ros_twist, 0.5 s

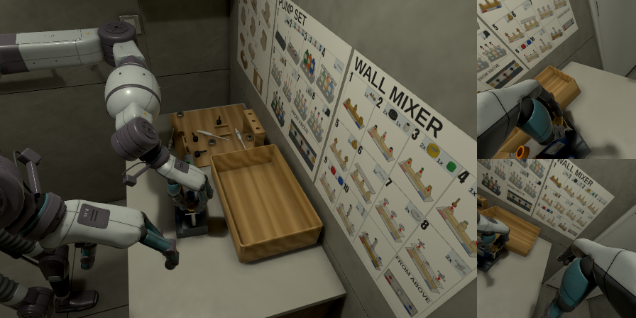R 612 -352 1211, 1 0 -100, 100 0 1, 119, tips 21 -14 152, 30 130 154, 6 130 154. L 704 -98 1027, -2 1 -100, -100 9 2, 18, tips 23 -40 153, 34 -79 155, 9 -79 154. Camera 765 -637 1711, 10 72 -69, 99 -11 2

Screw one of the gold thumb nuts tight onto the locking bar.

right_twist: {linear: {x: 0.000, y: 0.000, z: 0.000}, angular: {x: 0.00, y: 0.00, z: 0.00}}
right_gripper: {position: 0.119}
right_thumb: {thumb_x: 0.000, thumb_y: 0.000, thumb_z: 0.000}
right_index: {index_x: 0.000, index_y: 0.000, index_z: 0.000}
right_middle: {middle_x: 0.000, middle_y: 0.000, middle_z: 0.000}
left_twist: {linear: {x: 0.001, y: 0.002, z: 0.002}, angular: {x: -0.03, y: -0.01, z: -1.30}}
left_gripper: {position: 0.003}
left_thumb: {thumb_x: -0.001, thumb_y: 0.006, thumb_z: 0.002}
left_index: {index_x: 0.001, index_y: -0.003, index_z: 0.002}
left_middle: {middle_x: 0.000, middle_y: -0.004, middle_z: 0.002}
